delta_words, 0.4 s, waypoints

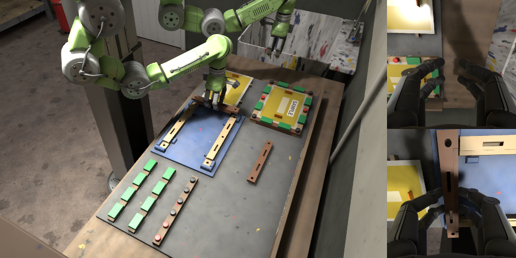R 88 742 852, 0 100 0, -45 0 -89, 20, tips 19 -19 146, 18 17 146, -18 18 146, -18 -18 146. L 366 661 1107, 0 100 0, 45 0 89, 24, tips 18 20 146, 18 -20 147, -18 -20 147, -18 20 147. Base. Camera 813, 0 72 69, 100 0 0

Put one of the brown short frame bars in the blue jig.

R left 1 down 7 near 2 tipaway 1 cw 1 close 15t500519492i500471486m500472487r500528486 L right 0 open 1t500500501i500500500m500500500r500500500 B500500500
